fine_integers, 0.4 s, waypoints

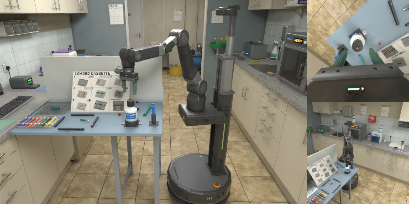R 570 277 1119, 0 0 -100, 74 -67 1, 70. Base. Camera 588 1570 1555, -11 -92 -37, -99 13 -2
57048,27672,111907,28686,12675,12,7000,0,0,0

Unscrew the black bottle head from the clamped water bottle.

57076,27653,111180,28705,12670,50,7000,14,-26,5
